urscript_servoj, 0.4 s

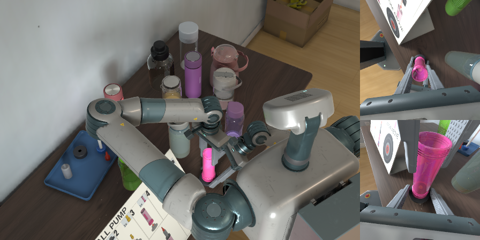R joints 17 31 -45 132 -131 71 -15, 407 12 767, 15 70 -69, 98 -21 0, 70. L joints 97 17 -103 128 -92 76 -149, 408 12 889, 0 -1 -100, 98 19 0, 44. Torso joints 666. Base. Camera -386 584 2245, 56 -32 -76, -53 -85 -3
servoj([0.2912, 0.5352, -0.7901, 2.2978, -2.2861, 1.2442, -0.2555]) # right
rq_move(115) # right
servoj([1.6963, 0.2964, -1.8054, 2.2309, -1.6037, 1.3330, -2.6002]) # left
rq_move(168) # left
set_torso([0.666])
set_base([0.000, 0.000, 0.0000])

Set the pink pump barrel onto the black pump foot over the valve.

servoj([0.2904, 0.5349, -0.7915, 2.2953, -2.2868, 1.2460, -0.2559]) # right
rq_move(135) # right
servoj([1.6899, 0.2932, -1.8033, 2.2319, -1.6076, 1.3473, -2.2687]) # left
rq_move(142) # left
